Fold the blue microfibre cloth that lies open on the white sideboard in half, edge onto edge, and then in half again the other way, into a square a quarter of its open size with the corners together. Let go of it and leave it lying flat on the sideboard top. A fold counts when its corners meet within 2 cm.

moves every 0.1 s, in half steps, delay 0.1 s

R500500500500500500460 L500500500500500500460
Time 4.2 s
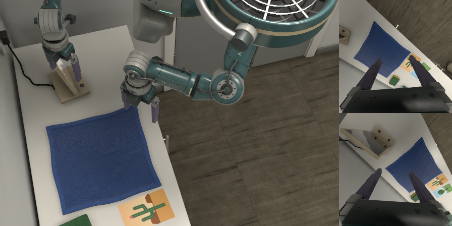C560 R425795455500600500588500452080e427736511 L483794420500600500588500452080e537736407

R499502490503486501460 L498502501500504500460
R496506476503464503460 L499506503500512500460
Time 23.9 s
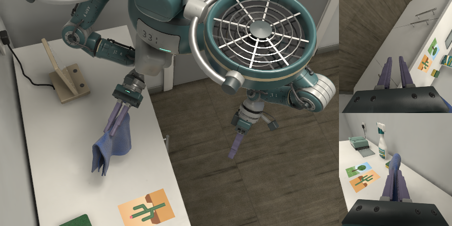C560 R458811412457534417411500546009e434779482 L554844411474584452460446426019e596753413

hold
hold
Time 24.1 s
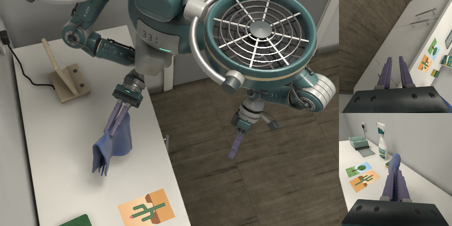C560 R458811412457534417411500546009e434779482 L554844411474584452460446426019e596753413

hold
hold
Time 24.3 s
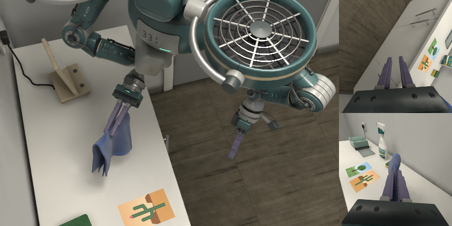C560 R458811412457534417411500546009e434779482 L554844411474584452460446426019e596753413

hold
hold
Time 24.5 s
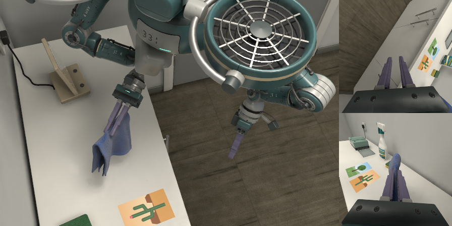C560 R458811412457534417411500546009e434779482 L554844411474584452460446426019e596753413

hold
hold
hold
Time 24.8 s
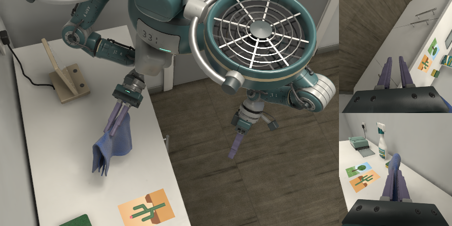C560 R458811412457534417411500546009e434779482 L554844411474584452460446426019e596753413

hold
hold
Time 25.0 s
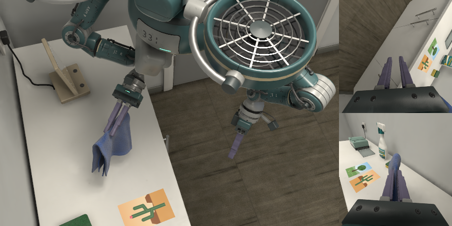C560 R458811412457534417411500546009e434779482 L554844411474584452460446426019e596753413

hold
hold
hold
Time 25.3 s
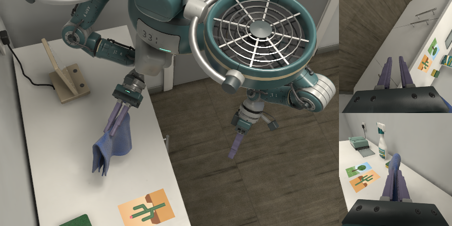C560 R458811412457534417411500546009e434779482 L554844411474584452460446426019e596753413

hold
R542500499500484500500
R585500497501468502500
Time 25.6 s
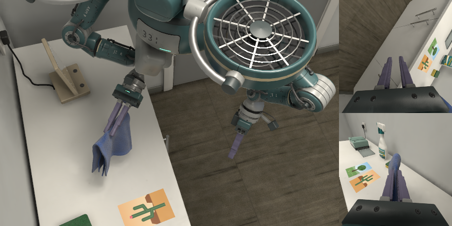C560 R458811412457534417411500546009e434779482 L554844411474584452460446426019e596753413

R614500495500458500500
R625500494500450500500
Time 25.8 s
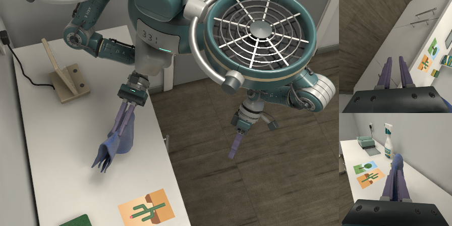C560 R470811412469534411405499533009e437780480 L554844411474584452460446426019e596753413

R628500497500448500500
R627500502500448500500e520500470
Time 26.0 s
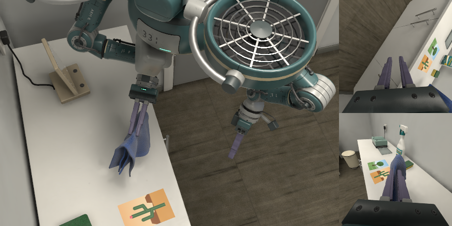C560 R483811411486534407401499515009e439781478 L554844411474584452460446426019e596753413

R628502505500450500500e525500466
R625508509500454500500e532504468
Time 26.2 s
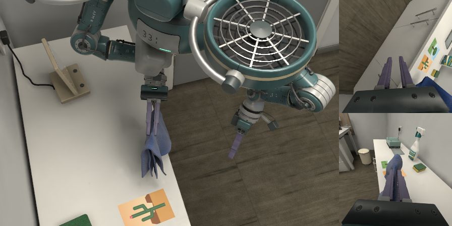C560 R494811412499534406400499501009e441781477 L554844411474584452460446426019e596753413

R608524512502464499500
R585542516502474499500
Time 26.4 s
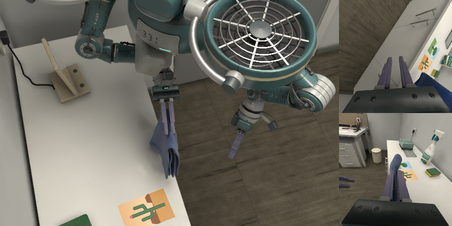C560 R510813413517534407402499482009e447782473 L554844411474584452460446426019e596753413

R558566514502484499500
R533580510500492500500
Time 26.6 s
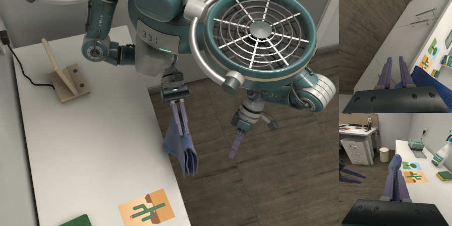C560 R517816414523534409403499475009e449783472 L554844411474584452460446426019e596753413

R512588504
R494586500502498499500
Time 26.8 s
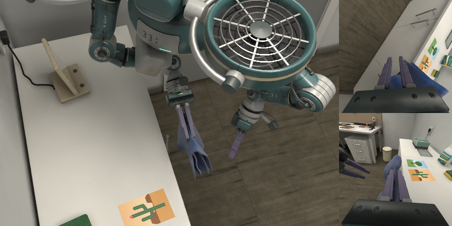C560 R521827415526533409404499472009e456785474 L554844411474584452460446426019e596753413

R470578493
R451564487
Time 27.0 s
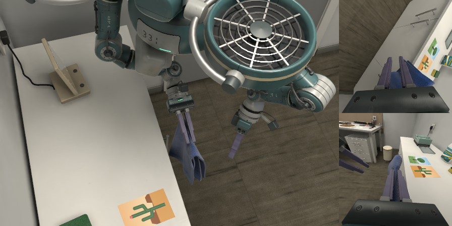C560 R520836415526534410404500472009e458785475 L554844411474584452460446426019e596753413

R430542481504500492500
R416524477507500483500e444484485
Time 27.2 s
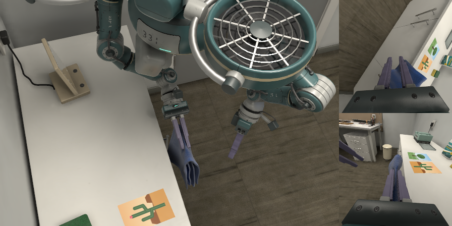C560 R514842413527534410404501472009e455785475 L554844411474584452460446426019e596753413

R407514474509498478500e428474480
R404510473515498476500
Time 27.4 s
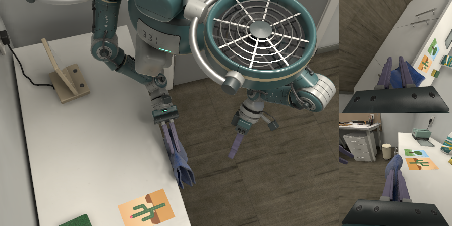C560 R505844411529535411404508472009e448782473 L554844411474584452460446426019e596753413

R404510471517498475500
R402512472517498475500e442470496
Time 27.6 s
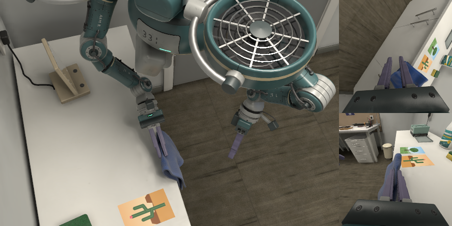C560 R494845408533537413406518472009e440779471 L554844411474584452460446426019e596753413

R404516473517498475500e454472494
R408518476520498477500e469476489
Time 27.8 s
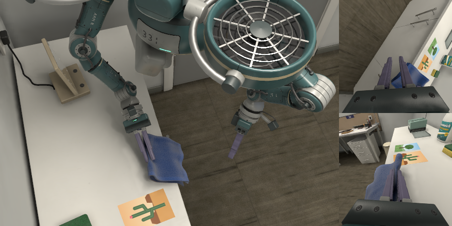C560 R487846405536539415407526472009e437777471 L554844411474584452460446426019e596753413

R418520477519496481500e485480482
R427522478518496484500e502490480
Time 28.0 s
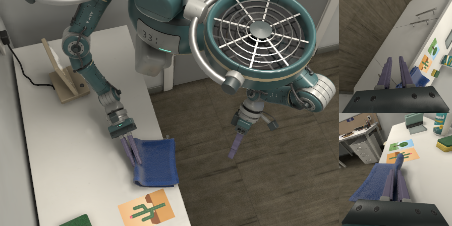C560 R474849402542542419411537473009e433773469 L554844411474584452460446426019e596753413

R439520482515496487500e515500482
R451516487514496491500e525506485
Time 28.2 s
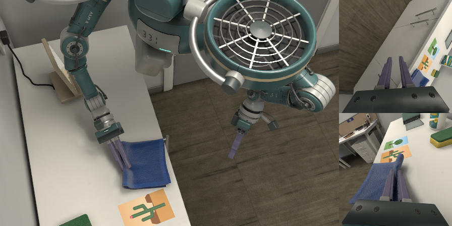C560 R467851400545544423413543474009e435774467 L554844411474584452460446426019e596753413

R472510492509498495500e520506491
hold
